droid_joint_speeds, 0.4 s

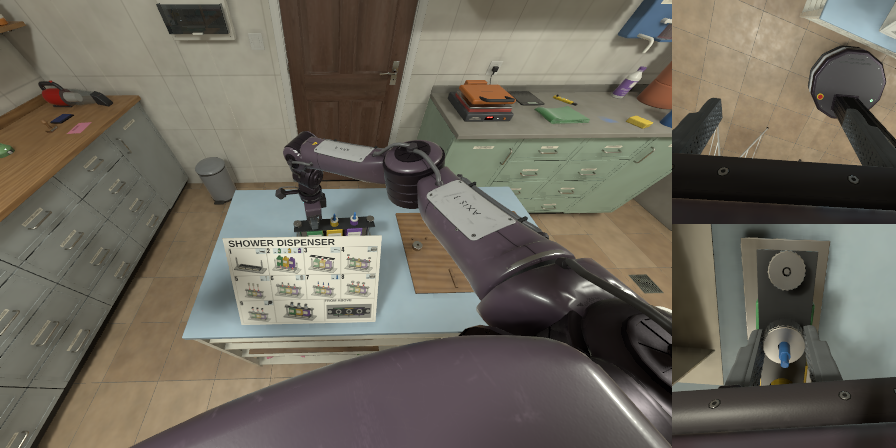R joints 83 6 -105 42 -74 6 44, 611 -93 149, 0 0 -100, 100 -10 0, 35. L joints 17 137 -17 112 -76 43 103, 326 484 457, 0 0 -100, 0 -100 0, 110. Torso joints 910. Base. Head -17 52. Camera 128 -20 753, 59 -19 -79, -30 -95 0

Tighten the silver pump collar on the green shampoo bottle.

[0.00, 0.00, 0.00, 0.00, 0.00, 0.00, 0.01, 0.55, 0.00, 0.00, 0.00, 0.00, 0.00, 0.00, 0.00, 0.00, 0.000, 0.000, 0.000, 0.000, 0.00, 0.00]
